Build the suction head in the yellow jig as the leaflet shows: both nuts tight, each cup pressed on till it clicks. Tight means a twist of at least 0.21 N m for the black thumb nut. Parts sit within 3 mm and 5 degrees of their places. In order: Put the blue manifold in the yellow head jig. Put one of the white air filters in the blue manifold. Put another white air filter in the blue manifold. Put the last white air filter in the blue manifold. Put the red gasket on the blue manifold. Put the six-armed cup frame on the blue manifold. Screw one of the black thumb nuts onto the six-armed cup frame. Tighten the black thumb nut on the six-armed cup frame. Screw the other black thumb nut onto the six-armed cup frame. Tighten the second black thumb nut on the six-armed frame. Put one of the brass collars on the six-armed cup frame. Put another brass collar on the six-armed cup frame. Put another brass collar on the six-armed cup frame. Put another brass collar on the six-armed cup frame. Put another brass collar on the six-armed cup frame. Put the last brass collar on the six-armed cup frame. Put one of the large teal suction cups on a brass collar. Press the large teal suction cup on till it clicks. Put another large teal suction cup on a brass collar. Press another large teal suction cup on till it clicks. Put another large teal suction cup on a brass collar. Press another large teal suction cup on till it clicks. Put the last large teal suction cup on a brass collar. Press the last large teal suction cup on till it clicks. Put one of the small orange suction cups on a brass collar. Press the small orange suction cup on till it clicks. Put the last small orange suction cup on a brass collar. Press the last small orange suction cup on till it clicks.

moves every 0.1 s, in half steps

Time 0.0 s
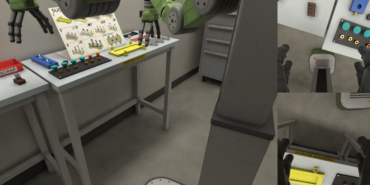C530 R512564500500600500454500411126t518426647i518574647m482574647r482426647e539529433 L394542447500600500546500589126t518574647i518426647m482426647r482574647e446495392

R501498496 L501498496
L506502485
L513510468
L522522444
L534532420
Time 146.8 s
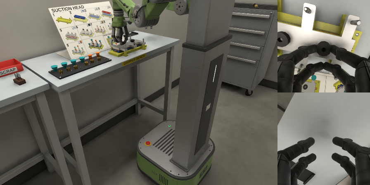C530 R516572617500600500494500400033t519476647i518525647m482524647r482476647e566533563 L470580549500600500439500421020t519518646i518482646m482494642r482506642e507532483

L516498509501614498500
L517498505501612498500
L518498501500612500500
L520498497502614501500e504500493
L518498495502614501500e505504491
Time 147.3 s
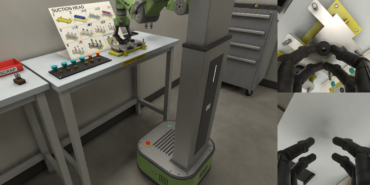C530 R516572617500600500494500400033t519476647i518525647m482524647r482476647e566533563 L474580551500600500401500512020t519518646i518482646m482494642r482506642e508529483

L517498490500614500500e505504491
L516498488500614500500e505500489
L513498485500614500500e506502487
L509498482500614500500e506500485
L507498481500614500500e506502487
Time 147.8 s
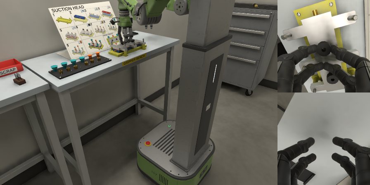C530 R516572617500600500494500400033t519476647i518525647m482524647r482476647e565533563 L478580549500600500459500591020t518518646i518482646m482494642r482506642e509530479

L504498480500614500500e506500487
L500498479500614500500e506500487
L495500480500614500500e505500489
L493500481500614500500e504500493
L490498485499610502500e504500495
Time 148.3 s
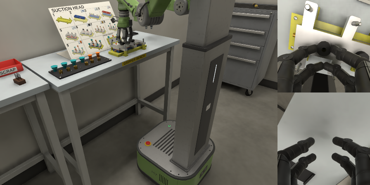C530 R516572617500600500494500400033t519476647i518525647m482524647r482476647e565534563 L478580544500600500548500588020t519518646i518482646m482494642r482506642e511530476

L489498488499590502500e501498498
L492498493500566500500e500498500
L495498496500536500500e499500502
L499498498500514500500
hold
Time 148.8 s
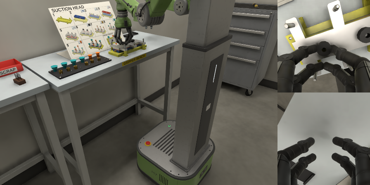C530 R516572617500600500494500400033t519476647i518525647m482524647r482476647e565534563 L476580543500600500590500544020t519518646i518482646m482494642r482506642e511530475

hold
L501498498499494502500t500487495i500518493m500508497r500492497
L502498499499486502500t500496498i500506498m500503499r500497499
L506498502500468500500t500501500i500499500m500499500r500501500
L507500504500444500500t500501500i500499500
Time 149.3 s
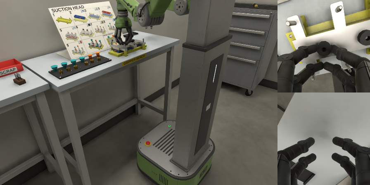C530 R516572617500600500494500400033t519476647i518525647m482524647r482476647e565534563 L476580543500600500584500554022t518519646i518481646m482494642r482507642e511530475

L510500507500416500500t500502500i500499500m500498500r500502500
L511498512500394500500t500502500i500498500m500498500r500502500
L508498515500384500500t500505500i500495500m500492501r500508501
L506500516500382500500i500495500m500488503r500512503
L504500516500382500500t500502500i500497500m500487503r500512503
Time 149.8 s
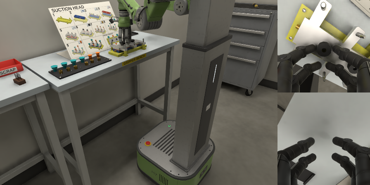C530 R516572617500600500494500400033t519476647i518525647m482524647r482476647e565534563 L478580546500600500509500600033t518525647i518476647m482486643r482514643e509536479

L499498516500384500500m500490503r500509503
L496498515500382500500i500501500r500506502
L490500514500382500500m500497501e490510520
L487500511500382500500e491500516
L486500506500384500500m500499500e492500514
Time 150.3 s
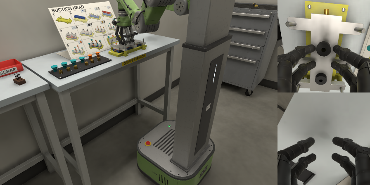C530 R516572617500600500494500400033t519476647i518525647m482524647r482476647e565533563 L476580551500600500417501556033t518525647i518476647m482477646r482523647e507539484

L484498504500384500500r500501500e492502512
L483498501500382500500m500499500e493500508
L482498497500382500500e496498505
L483500493500384500500e498502501
L486500490500384500500e498502499
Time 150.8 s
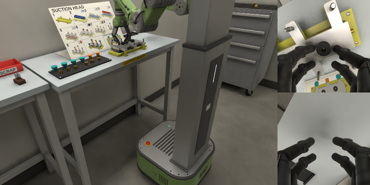C530 R516572617500600500494500400033t519476647i518525647m482524647r482476647e565534563 L472580551501600500406501465033t518525647i518476647m482476646r482524647e506539485

L487498486500382500500e501500496
L490498483499382502500e502498492
L495500482499384502500e505502491
L497500480500384500500e505502489
L500500479500382500500e506500487
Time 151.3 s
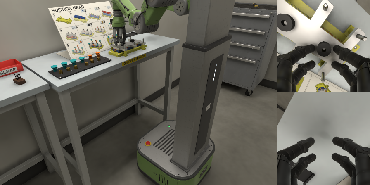C530 R516572617500600500494500400033t519476647i518525647m482524647r482476647e565534563 L469580547500600500495500400033t518525647i518476647m482476646r482524647e507540483

L506498481500382500500e508498486
L509500482500386500500e508502486
L508500486500406500500e507502490
L507500490500432500500e504500493
L506498495500464500500
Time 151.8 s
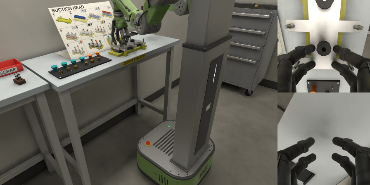C530 R516572617500600500494500400033t519476647i518525647m482524647r482476647e565534563 L470580543500600500575500434033t518525647i518476647m482476646r482524647e509540480

hold
L502498499500498500500
hold
L500500500500502500500t500497500i500503500m500502500r500497500
L500500500500512500500t500491500i500508500m500508500r500492500
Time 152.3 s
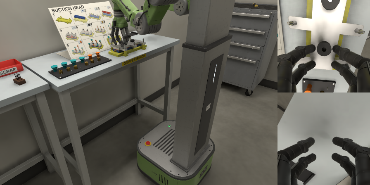C530 R516572617500600500494500400033t519476647i518525647m482524647r482476647e565534563 L471580543500600500578500437030t518523647i518477647m482476646r482523647e509540480

L499500502500524500500t500488500i500511500m500511500r500489500
L497498503500548500500t500497499i500504499m500504499r500496499
L494498507500574500500t500493496i500512495m500509496r500490496
L492500512500596500500t500487493i500521490m500516492r500484492
L496500515502608501500t500485493i500524489m500518491r500482491
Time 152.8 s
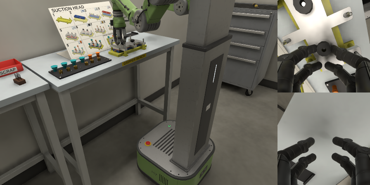C530 R516572617500600500494500400033t519476647i518525647m482524647r482476647e565534563 L469580545500600500528500404021t519518646i518482646m482493642r482507642e508538481

L499498516502612501500t500483493i500525489m500515493r500485493
L504498516500614500500m500510496
Re500502500 L506498516500614500500r500490496e496474507
L511498513500614500500
L513498512502614501500
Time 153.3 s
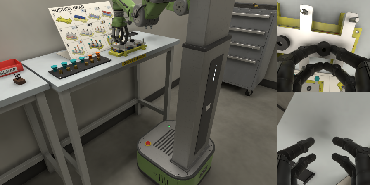C530 R516572617500600500494500400033t519476647i518525647m482524647r482476647e565534563 L470580550500600500432500426020t519518646i518482646m482494642r482505642e507532483

L516498509501614498500
L517498505501614498500
L518498503500614500500
L519498499502614501500e504498493
Re501496498 L518498495500614500500e505504491
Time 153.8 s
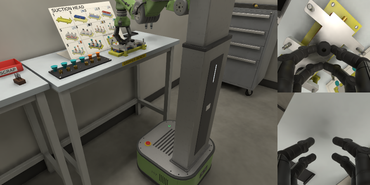C530 R516572617500600500494500400033t519476647i518525647m482524647r482476647e565534563 L475580551500600500402500521020t519518646i518482646m482494642r482505642e508529483

L517498490500614500500e505506491
L516498488500614500500e505504489
L515498485500614500500e506502485
L511498482500614500500e506500485
L507498481500614500500e506500485
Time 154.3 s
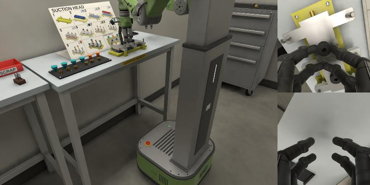C530 R516572617500600500494500400033t519476647i518525647m482524647r482476647e566533563 L478580549500600500458500591020t519518646i518482646m482494642r482505642e509530479

L504498480500614500500e506500485
L500498479500614500500e506500487
L497498480500614500500e505500489
L493498481500614500500e504500493
L490498485500612500500e504500495
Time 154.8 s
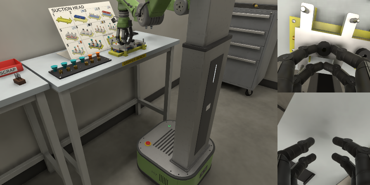C530 R516572617500600500494500400033t519476647i518525647m482524647r482476647e565533563 L477580544500600500564500577020t519518646i518482646m482494642r482505642e511530476

L491498489499592502500e502498499
L492498491499568502500e500498500
L495498496500536500500
L499498498500512500500
hold
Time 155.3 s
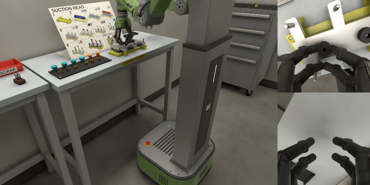C530 R516572617500600500494500400033t519476647i518525647m482524647r482476647e565533563 L476580542500600500590500544020t519518646i518482646m482494642r482505642e511530475

hold
L502498499500496500500t500487496i501519493m500508497r500492497
L502498499500488500500t500496499i500507498m500503499r500497499
L506498502500468500500t500501500i500499500m500499500r500501500
L507498504500444500500m500499500
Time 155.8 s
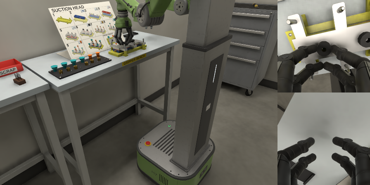C530 R516572617500600500494500400033t519476647i518525647m482524647r482476647e565533563 L476580543500600500581500558023t519520646i518480646m482493642r482507642e511530475

L510500507500416500500t500502500i500498500m500498500r500502500
L511500512499394502500t500502500i500498500m500498500r500502500
L510500515499384502500t500504500i500496500m500493501r500507501
L506498516500384500500t500505500i500496500m500489503r500512503
L502498515500384500500t500502500i500498500m500488503r500513503
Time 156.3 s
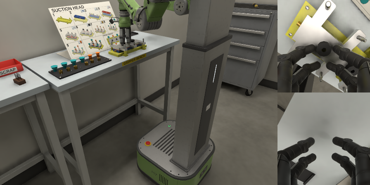C530 R516572617500600500494500400033t519476647i518525647m482524647r482476647e565533563 L478580547500600499499501600033t519525647i518476646m482485644r482515644e510536479

L497498516500384500500i500499500m500490503r500510503
L496500515500384500500r500506502
L492500514500384500500m500496501r500504501
L488498511500384500500e491508516
L485498508500382500500e494500513
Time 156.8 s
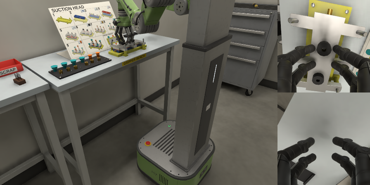C530 R516572617500600500494500400033t519476647i518525647m482524647r482476647e566533563 L476580551501600499412501548033t519525646i518476646m482476646r482524647e507540484

L484500504500384500500e495498509
L484500499500384500500e496500507
L482498497499384502500e496502505
L483498493499384502500e497502503
L486500490500384500500e499502498
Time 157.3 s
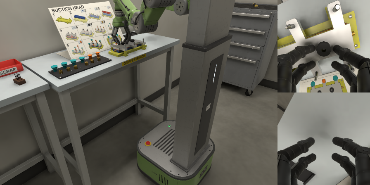C530 R516572617500600500494500400033t519476647i518525647m482524647r482476647e566533563 L472580551500600500410500457033t519525646i518476646m482476646r482524647e506540486

L487498488500384500500e501500496
L490498485500384500500e502500492
L495498482500384500500e505500489
L497500480500382500500e506502487
L499500481500382500500e508502486
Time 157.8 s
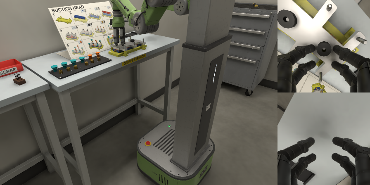C530 R516572617500600500494500400033t519476647i518525647m482524647r482476647e566533563 L469580546501600500504500400033t519525646i518476646m482476646r482524647e507540483

L504500480500384500500e508502486
L507498483499388502500e508500486
L508500486499408502500e508502488
L509498490500432500500
L506500493500462500500
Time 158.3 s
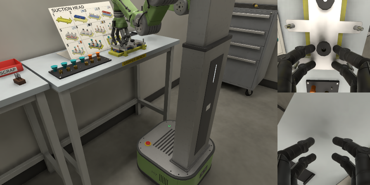C530 R516572617500600500494500400033t519476647i518525647m482524647r482476647e565533563 L471580543500600500575500434033t519525646i518476646m482476646r482524647e509541480

hold
hold
hold
L500498500500512500500t500495500i500505500m500505500r500495500
L499498502500526500500t500489500i500511500m500510500r500489500
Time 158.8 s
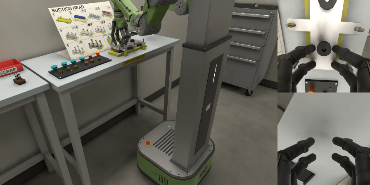C530 R516572617500600500494500400033t519476647i518525647m482524647r482476647e565533563 L471580543500600500575500434031t519524646i518476646m482477646r482524647e509541480

L496498505500550500500t500494500i500506500m500505500r500494500
L493498508500572500500t500496498i500507498m500506498r500493498
L495500511500592500500t500491495i500515493m500512494r500488494
L496500515500606500500t500484493i500523489m500520491r500480490
L499498516500612500500
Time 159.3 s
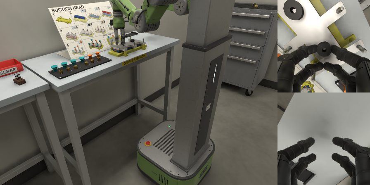C530 R516572617500600500494500400033t519476647i518525647m482524647r482476647e565533563 L469580546500600500516500401021t519519646i518482646m482493641r482507642e507538482

L502498515500614500500t500483493i500524490m500512495r500488495
L506498514502612499500m500510496r500490496
L509498513502612499500
L513498512500614500500
L516498511500614500500
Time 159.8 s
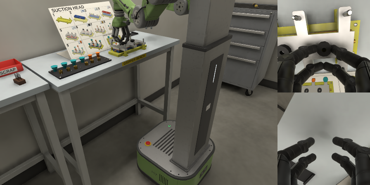C530 R516572617500600500494500400033t519476647i518525647m482524647r482476647e565533563 L471580550500600500418500443020t519518646i518482646m482494642r482506642e507534484

L517498507500612500500
L518498503502612501500
L519498499502614501500
L518498495500614500500
L517498492500612500500e505492491
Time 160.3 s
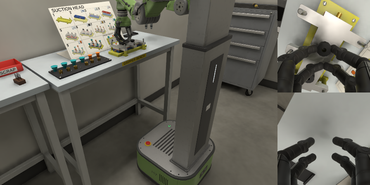C530 R516572617500600500494500400033t519476647i518525647m482524647r482476647e565533563 L476580551500600500409500541020t519518646i518482646m482494642r482506642e508529482

L515498490500612500500e505498489
L514498487500612500500e506500487
L511498484500614500500e506500485
L507498481500614500500e506502485
L504498480500614500500e506502485
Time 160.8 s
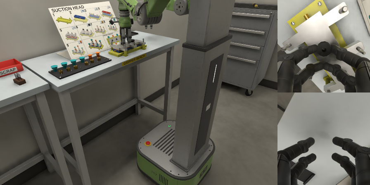C530 R516572617500600500494500400033t519476647i518525647m482524647r482476647e565534563 L478580548500600500477500597020t519518646i518482646m482494642r482506642e510529478

L501498482500614500500e506502487
L497498482500614500500e505502489
L495498482500612500500e505500491
L492498485500608500500e504500493
L491498489500590500500e504496495
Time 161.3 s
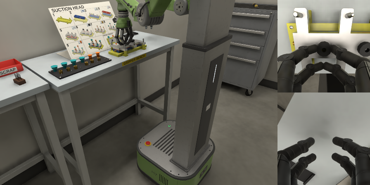C530 R516572617500600500494500400033t519476647i518525647m482524647r482476647e565534563 L477581543500600500576500565020t519518646i518482646m482494642r482506642e511530476

L494498492500566500500e501498498
L497498495499536502500e500500500
L499498498500514500500
hold
hold
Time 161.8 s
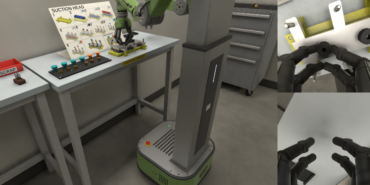C530 R516572617500600500494500400033t519476647i518525647m482524647r482476647e565534563 L476581543500600500589500546020t519518646i518482646m482494642r482506642e511530475

L502498499501494502500t499487496i501519493m500508497r500492497
L504498499501486502500t500496499i500507498m500503499r500497499
L506498502500466500500t500501500i500499500m500499500r500501500
L509498505500442500500i500499500
L512498508500412500500t500502500i500498500m500498500r500502500
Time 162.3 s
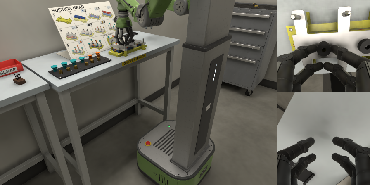C530 R516572617500600500494500400033t519476647i518525647m482524647r482476647e565534563 L477580544499600500570501572025t519520646i518480647m482493642r482507642e511531476

L511500512500392500500t500502500i500498500m500498500r500502500
L508500515500380500500t500505500i500496500m500493501r500507501
L505500518500378500500t500505500m500488503r500512503
L501498519500378500500t500503500m500488503r500513503
L496498515500380500500t500499500m500490503r500510503
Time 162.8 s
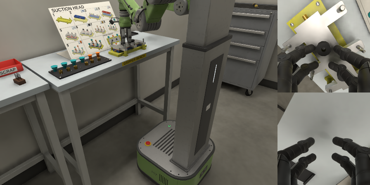C530 R516572617500600500494500400033t519476647i518525647m482524647r482476647e565534563 L478580548500600499470501595034t519526646i518476647m482481645r482519645e509537480

L492500514500378500500t500499500m500494502r500506502
L490500514500378500500m500496501r500504501e490512520
L487498511500378500500e491504516
L484498506500380500500e492500512
L483500501500380500500e493500508
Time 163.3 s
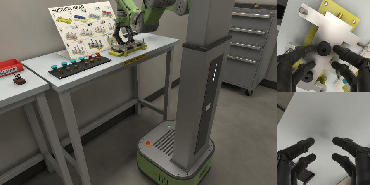C530 R516572617500600500494500400033t519476647i518525647m482524647r482476647e565534563 L474580551501600500401501517033t519525646i518475647m482476646r482524646e507540485

L482500499500378500500e496498507
L483500495499378502500e497500503
L484498491499378502500e498504501
L487498486500380500500e499504496
L488498484500380500500e502502492
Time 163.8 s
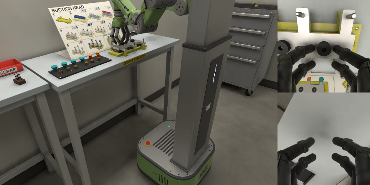C530 R516572617500600500494500400033t519476647i518525647m482524647r482476647e565534563 L470580549501600500440500420033t519525646i518475647m482476646r482524646e506540485

L493498481500378500500e505500491
Re500498500 L495500480500378500500e506504487
L500500479500378500500e508502486
L504500480500384500500e508498486
L506498485500404500500e508500488
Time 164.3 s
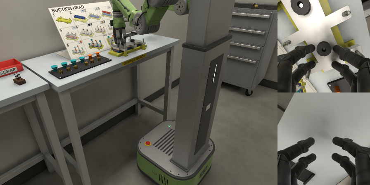C530 R516572617500600500494500400033t519476647i518525647m482524647r482476647e565533563 L470580545500600500541500409033t519525646i518475647m482476646r482524646e508540482

L507498490499428502500e505502491
L504500493499460502500
L503500497
hold
hold
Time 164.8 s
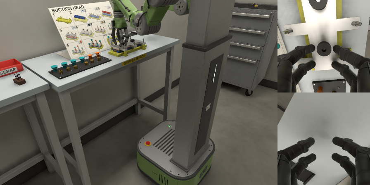C530 R516572617500600500494500400033t519476647i518525647m482524647r482476647e565533563 L470580544499600500563501422033t519525646i518475647m482476646r482524646e508541481

L501498498501502498500t500498500i500503500m500502500r500498500
L500498500501504498500t500492500i500509500m500508500r500492500
L500500500500508500500t500488500i500512500m500512500r500488500
L500500500499512502500t500497499i500505498m500504499r500496499
L499500502500524500500t500493497i500511495m500509496r500491496
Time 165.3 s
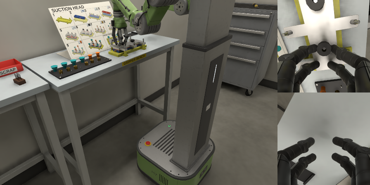C530 R516572617500600500494500400033t519476647i518525647m482524647r482476647e565533563 L470580544500600500557500418023t519520647i518481647m482484646r482516646e508540481

L498500506500542500500t500487493i500520490m500516492r500484492
L497498510500568500500t500484493i500524489m500519491r500481491
L497498512500588500500t500482493i500525489m500515493r500485493
L499498512502596501500m500510496r500490496
L502498513502594501500i500524490r500490496
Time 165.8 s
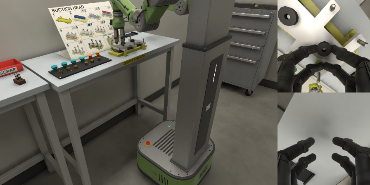C530 R516572617500600500494500400033t519476647i518525647m482524647r482476647e565533563 L469581547500600500491500400020t519518646i518482646m482494641r482506641e507538483

L503498511500578500500
L504498507500558500500
L503498503502532501500
hold
hold
